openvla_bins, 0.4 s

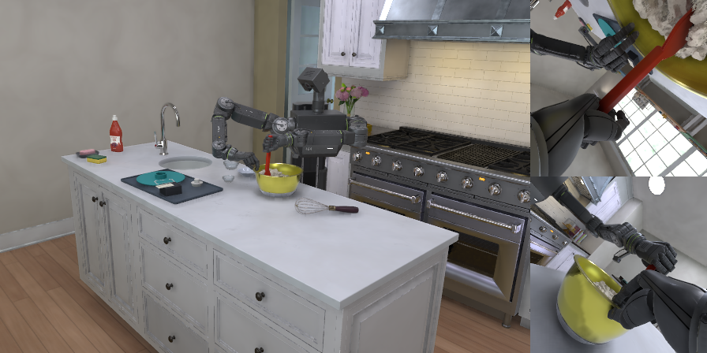R -41 -36 2183, 56 83 4, 76 -50 -42, 0, tips 13 30 104, 19 40 104, 5 43 104, -8 37 47, -18 35 42. L 2 -124 2049, -40 29 -87, 92 8 -39, 0, tips 29 -55 86, 17 -36 53, 4 -34 53, -8 -32 50, -19 -31 46. Base. Camera 711, 2 -96 -29

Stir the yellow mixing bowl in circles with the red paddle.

128 128 128 128 128 128 0 128 127 128 127 127 127 127 127 127 128 128 128 128 128 128 189 136 105 128 133 130 0 128 128 128 128 128 128 128 128 128 128 128 128 128 128 128 128 128 128
